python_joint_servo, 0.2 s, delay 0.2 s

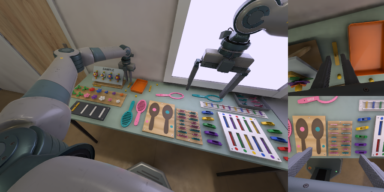R joints 116 31 -96 112 -67 89 -100, 511 -108 296, 0 0 -100, 0 -100 0, 128. L joints 88 44 -99 69 92 -79 28, 721 406 52, 1 0 -100, 5 -100 0, 26. Torso joints 679. Base. Camera 130 30 595, 63 25 -74, 36 -93 0
right.servo_j([2.026, 0.548, -1.678, 1.963, -1.165, 1.549, -1.751])
right.gripper.move(0.128)
left.servo_j([1.542, 0.770, -1.732, 1.203, 1.612, -1.386, 0.487])
left.gripper.move(0.026)
torso.move(0.679)
base.move(0.000, 0.000, 0.000)

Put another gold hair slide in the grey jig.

left.servo_j([1.489, 0.754, -1.729, 1.171, 1.597, -1.343, 0.474])
